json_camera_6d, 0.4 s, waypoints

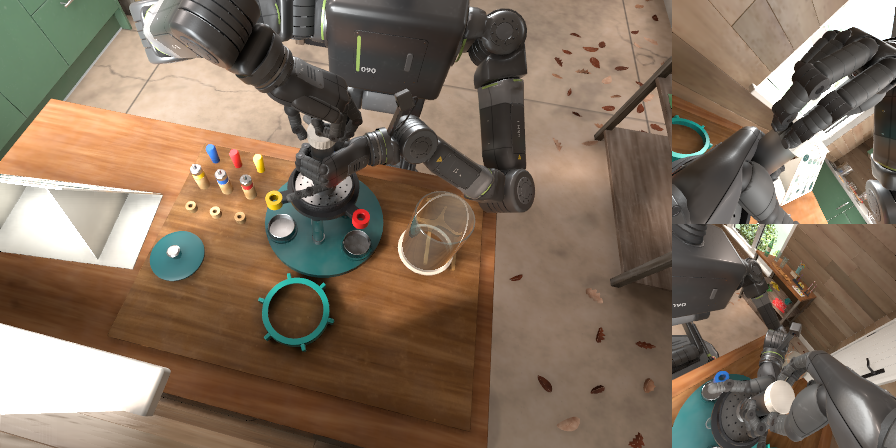R -23 -144 556, -1 45 89, 99 -8 6, 43, tips 15 18 125, 24 76 126, 6 76 126, -10 40 66, -22 39 59. L -81 -132 623, -94 -31 17, 35 -83 43, 42, tips 15 25 115, 20 -33 76, 6 -31 74, -8 -27 72, -29 -116 93. Base. Camera 755, 1 -45 -89
{"right": {"position": [-0.023, -0.144, 0.556], "rotation": [-0.100, -0.890, 0.445, 0.995, -0.084, 0.056], "gripper": 0.043, "thumb": [0.015, 0.018, 0.125], "index": [0.024, 0.076, 0.126], "middle": [0.006, 0.076, 0.126], "ring": [-0.010, 0.040, 0.066], "little": [-0.022, 0.039, 0.059]}, "left": {"position": [-0.081, -0.132, 0.623], "rotation": [-0.011, -0.465, -0.885, 0.351, -0.831, 0.432], "gripper": 0.042, "thumb": [0.015, 0.025, 0.115], "index": [0.020, -0.033, 0.076], "middle": [0.006, -0.031, 0.074], "ring": [-0.008, -0.027, 0.072], "little": [-0.029, -0.116, 0.093]}, "base": [0.000, 0.000, 0.000]}

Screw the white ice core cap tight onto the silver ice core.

{"right": {"position": [-0.024, -0.143, 0.557], "rotation": [0.619, -0.698, 0.359, 0.785, 0.560, -0.264], "gripper": 0.024, "thumb": [0.017, 0.041, 0.119], "index": [0.023, 0.064, 0.123], "middle": [0.006, 0.064, 0.122], "ring": [-0.010, 0.040, 0.061], "little": [-0.021, 0.039, 0.056]}, "left": {"position": [-0.081, -0.132, 0.623], "rotation": [-0.012, -0.466, -0.885, 0.350, -0.831, 0.433], "gripper": 0.044, "thumb": [0.015, 0.026, 0.115], "index": [0.020, -0.035, 0.071], "middle": [0.007, -0.033, 0.067], "ring": [-0.009, -0.030, 0.065], "little": [-0.029, -0.116, 0.093]}, "base": [0.000, 0.000, 0.000]}
